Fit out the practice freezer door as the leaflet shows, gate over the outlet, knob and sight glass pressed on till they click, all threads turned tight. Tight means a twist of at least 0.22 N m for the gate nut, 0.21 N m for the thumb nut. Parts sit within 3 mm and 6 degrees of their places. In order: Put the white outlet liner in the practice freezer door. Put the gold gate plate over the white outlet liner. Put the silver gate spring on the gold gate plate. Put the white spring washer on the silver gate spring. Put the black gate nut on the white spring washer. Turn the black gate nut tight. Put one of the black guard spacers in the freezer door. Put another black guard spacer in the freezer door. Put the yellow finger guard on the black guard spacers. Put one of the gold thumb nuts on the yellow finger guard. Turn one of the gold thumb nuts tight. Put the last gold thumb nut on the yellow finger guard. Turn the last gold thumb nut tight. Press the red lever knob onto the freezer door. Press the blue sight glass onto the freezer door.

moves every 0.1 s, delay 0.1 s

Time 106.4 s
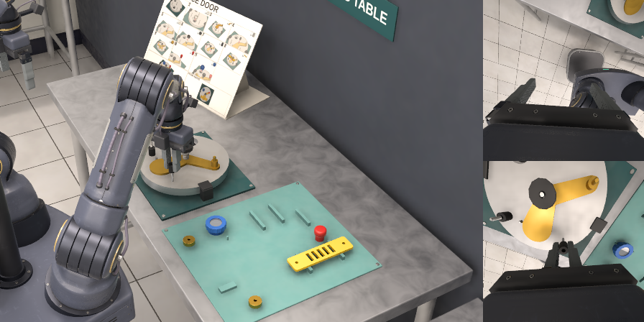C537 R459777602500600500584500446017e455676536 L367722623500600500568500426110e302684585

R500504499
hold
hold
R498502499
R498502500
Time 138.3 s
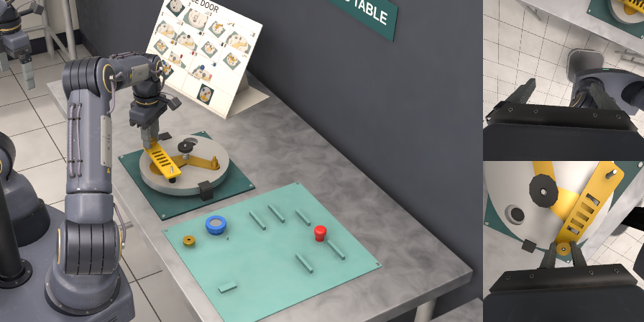C537 R443778631500600500444500417028e422689562 L367722623500600500568500426110e302683585

R500499499500443500500
R500500498500439500500e516497497
R500500498500437500500
R500499498500437500500
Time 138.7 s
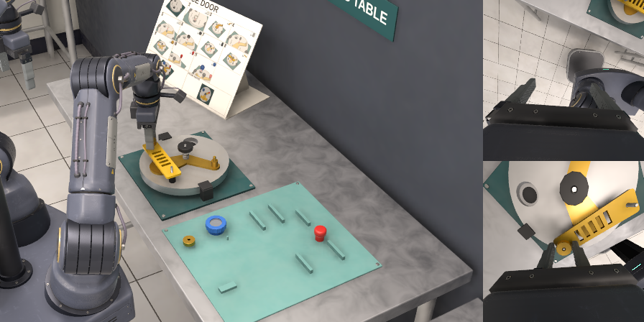C537 R443778631500600500507500400035e428688561 L367722623500600500568500426110e302683585

R500499499500438500500
R500499499500438500500
R500499499500437500500
R500499498500438500500
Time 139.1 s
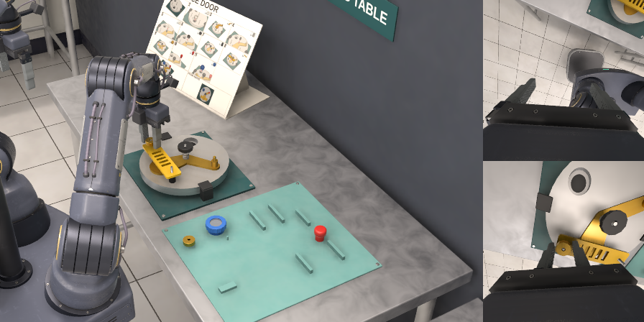C537 R443778631500600500583500444035e436687560 L367722623500600500568500426110e302683585

R500500498500438500500
R500499498500439500500
R500499499500438500500
R500499499500439500500
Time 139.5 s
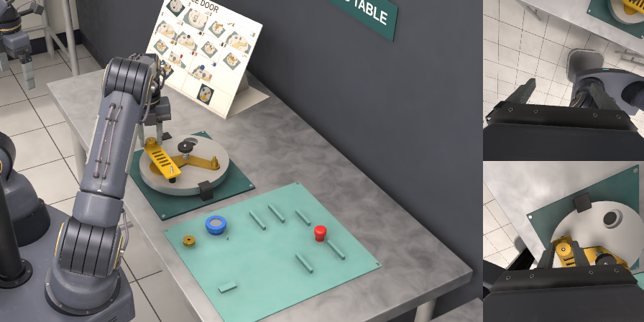C537 R443778631500600500595500530035e444688559 L367722623500600500568500426110e302683585

R500500499500439500500
R500499498500437500500
R500499498500438500500
R500500499500438500500
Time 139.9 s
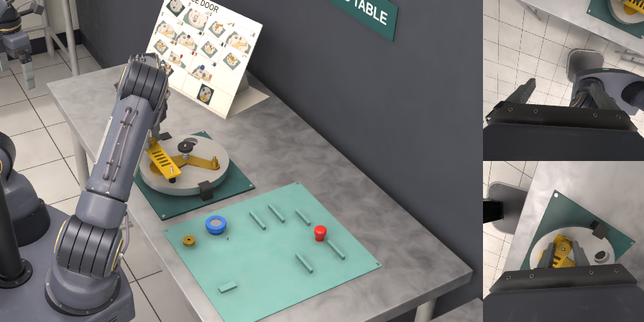C537 R443778631500600500526500597035e453692558 L367722623500600500568500426110e302683585

R500500499500438500500
R500499499500438500500
R500499498501438500500
R500499498500437500489
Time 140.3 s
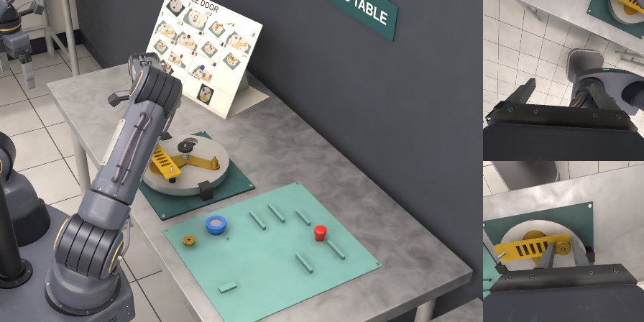C537 R443778632500600500441500580035e459695558 L367722623500600500568500426110e302683585

R500500499500439500500
R500499499500442500500
R500499498500463500500
hold
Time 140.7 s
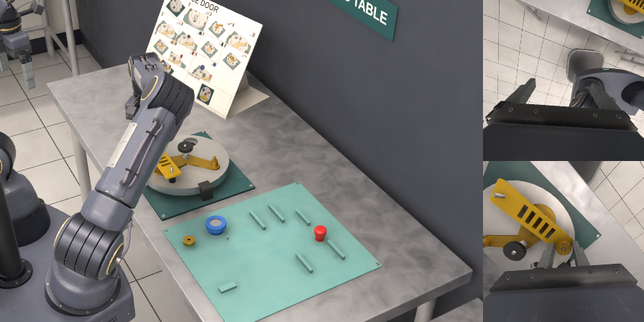C537 R443778631500600500401500517035e463698558 L367722623500600500568500426110e302683585

R500500499500498500500
hold
hold
hold
R500500499500525500500
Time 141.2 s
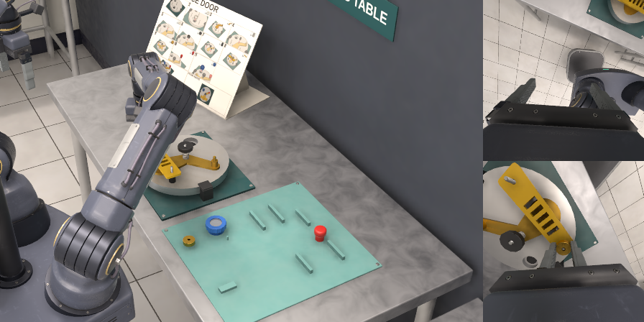C537 R443778631500600500400500505028e464699559 L367722623500600500568500426110e302683585

R500500499500550500500
R500500499501561500500
R500500499501562500500
R500500499500562500500
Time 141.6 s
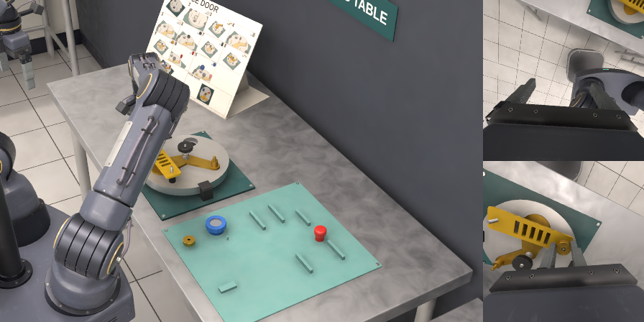C537 R443778631500600500425500566028e461696558 L367722623500600500568500426110e302683585

R500500499500561500500
R500500499500563500500
R500500499500561500500e481491500
R500500499500562500500
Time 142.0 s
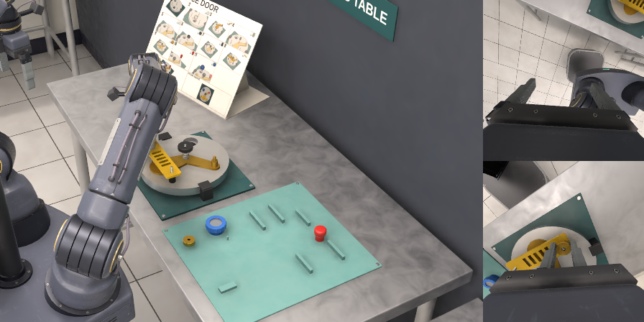C537 R443778631500600500516500599028e452691558 L367722623500600500568500426110e302683585

R500500499500562500500
R500500499500562500500
R500500499500563500500
R500500499500562500500
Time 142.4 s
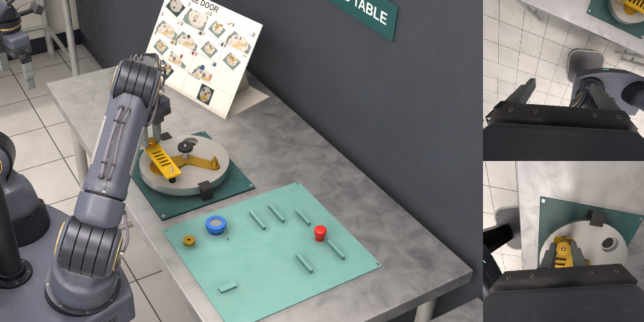C537 R443778631500600500588500548028e445689559 L367722623500600500568500426110e302683585

R500500499500561500500
R500500499500563500500
R500500499500562500500
R500500499500562500500
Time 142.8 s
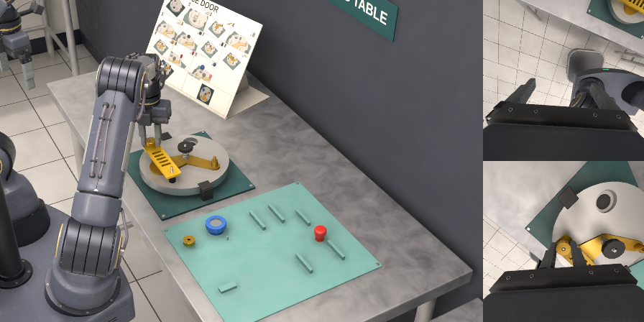C537 R443778631500600500597500474028e440688559 L367722623500600500568500426110e302683585

R500500499500562500500
R500500499500562500500
R500500499500561500500
R500500499500563500500
